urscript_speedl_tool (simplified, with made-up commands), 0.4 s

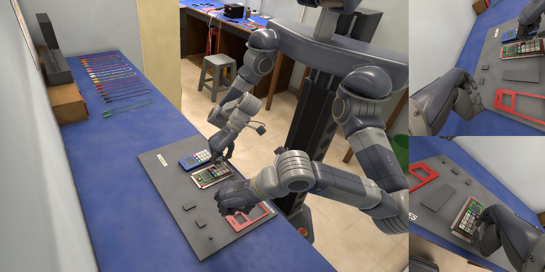R 87 634 661, 2 100 -2, -85 0 -52, 4, tips 17 33 107, 19 59 108, 7 45 63, -10 42 56, -22 42 51. L 100 569 407, 0 100 0, 95 0 -31, 7, tips 18 -31 106, 18 -63 107, 7 -43 74, -10 -40 66, -22 -39 60. Base. Camera 673, 3 61 79, 100 -4 0

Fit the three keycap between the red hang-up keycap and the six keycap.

right: speedl(in_tool([0.003, 0.012, -0.003, -0.01, 0.02, 0.53]), a=5)
right: rq_move(254)
right: set_thumb([0.000, 0.000, 0.000])
right: set_index([0.000, 0.000, 0.000])
right: set_middle([0.000, 0.000, 0.000])
right: set_ring([0.000, 0.000, 0.000])
right: set_little([0.000, 0.000, 0.000])
left: speedl(in_tool([0.000, 0.000, 0.000, 0.00, 0.00, 0.00]), a=5)
left: rq_move(237)
left: set_thumb([0.000, 0.000, 0.000])
left: set_index([0.000, 0.000, 0.000])
left: set_middle([0.000, 0.000, 0.000])
left: set_ring([0.000, 0.000, 0.000])
left: set_little([0.000, 0.000, 0.000])
set_base([0.000, 0.000, 0.000])
